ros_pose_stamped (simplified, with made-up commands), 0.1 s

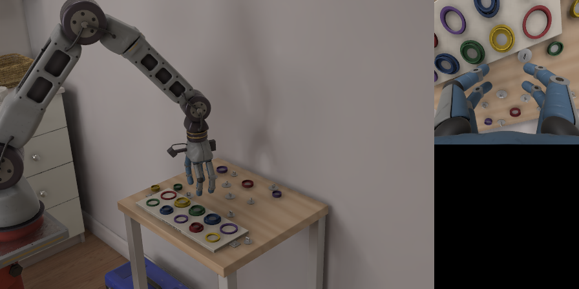R 783 -226 856, 0 0 -100, 36 93 0, 58, tips 18 -37 147, 18 37 147, -18 37 146, -18 -36 147. Base. Camera -122 -1353 1634, 60 69 -41, 74 -67 -5
pose: {position: {x: 0.7834, y: -0.2265, z: 0.8563}, orientation: {x: 0.181, y: 0.984, z: -0.001, w: 0.002}}
gripper: {position: 0.0580}
thumb: {thumb_x: 0.0184, thumb_y: -0.0371, thumb_z: 0.1466}
index: {index_x: 0.0184, index_y: 0.0370, index_z: 0.1466}
middle: {middle_x: -0.0184, middle_y: 0.0366, middle_z: 0.1464}
ring: {ring_x: -0.0184, ring_y: -0.0364, ring_z: 0.1468}
base: {forward: 0.0000, left: 0.0000, turn_left: 0.000}

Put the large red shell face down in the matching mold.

pose: {position: {x: 0.8336, y: -0.2358, z: 0.8616}, orientation: {x: 0.189, y: 0.982, z: -0.001, w: 0.003}}
gripper: {position: 0.0586}
thumb: {thumb_x: 0.0184, thumb_y: -0.0368, thumb_z: 0.1466}
middle: {middle_x: -0.0184, middle_y: 0.0367, middle_z: 0.1464}
ring: {ring_x: -0.0184, ring_y: -0.0367, ring_z: 0.1468}
base: {forward: -0.0002, left: 0.0000, turn_left: 0.000}
